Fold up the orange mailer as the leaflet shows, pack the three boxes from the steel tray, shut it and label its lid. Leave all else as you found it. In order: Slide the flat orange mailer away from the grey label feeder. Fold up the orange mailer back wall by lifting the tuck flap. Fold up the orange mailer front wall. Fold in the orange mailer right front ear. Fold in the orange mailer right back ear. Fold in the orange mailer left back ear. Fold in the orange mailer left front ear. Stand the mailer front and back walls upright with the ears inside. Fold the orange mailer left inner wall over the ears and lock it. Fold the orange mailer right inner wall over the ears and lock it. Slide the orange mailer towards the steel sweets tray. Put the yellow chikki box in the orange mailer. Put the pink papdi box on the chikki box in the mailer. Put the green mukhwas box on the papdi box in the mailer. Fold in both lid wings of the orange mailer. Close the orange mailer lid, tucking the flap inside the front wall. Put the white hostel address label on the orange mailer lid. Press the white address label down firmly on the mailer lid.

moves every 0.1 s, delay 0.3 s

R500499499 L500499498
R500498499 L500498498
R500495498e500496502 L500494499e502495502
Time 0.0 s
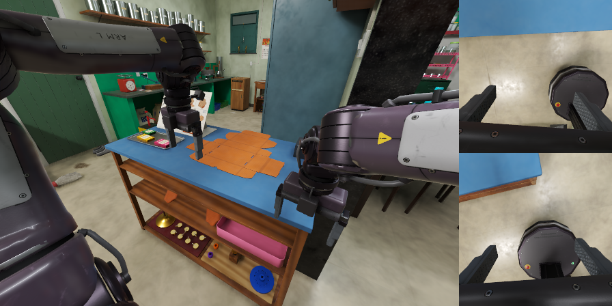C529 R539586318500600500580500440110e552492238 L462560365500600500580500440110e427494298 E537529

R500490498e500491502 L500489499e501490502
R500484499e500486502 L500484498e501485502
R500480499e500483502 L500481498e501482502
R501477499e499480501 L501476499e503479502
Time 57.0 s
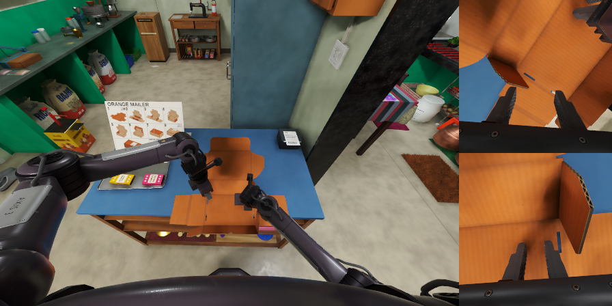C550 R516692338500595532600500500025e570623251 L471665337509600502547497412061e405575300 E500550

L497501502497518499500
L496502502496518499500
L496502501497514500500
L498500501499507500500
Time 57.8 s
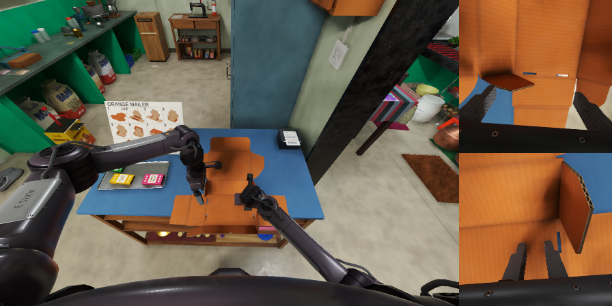C550 R515692338500595532600500500025e570623251 L468667339509599488500487401110e410572303 E500550

L493495489507486500460
L491493487508483500460
L491493487508483500500e475497485
L492493487507484499460
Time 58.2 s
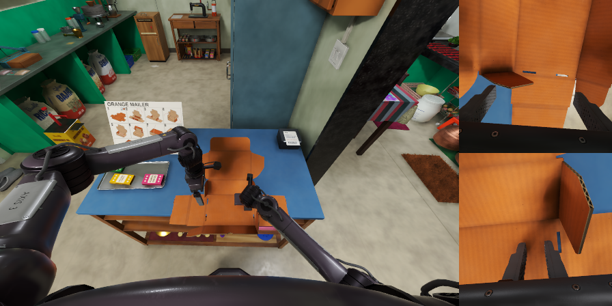C550 R515692338500595532600500500025e570623250 L466666337509599491507491401110e407573302 E500550

L492494486507484499460
L492496484506483499460
L493497483505483498460
L494499482504483497460
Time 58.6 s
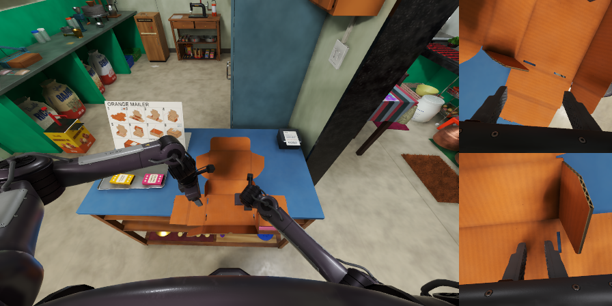C550 R516691338500595532600500500025e570623251 L463663332510599506532502405072e396572295 E500550

L495501480504483496465
L495502479503483496500
L494503478502483495500
L495503478502483495500
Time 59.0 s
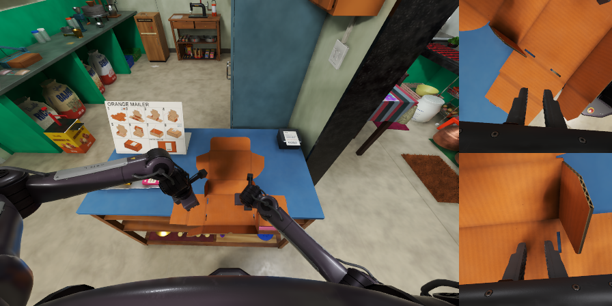C550 R516691338500595532600500500025e570623251 L460662325510598516556508417014e388573287 E500550

L495503478502483495500
L495504478502483495500
L495505478502483495500
L496506478503483495500
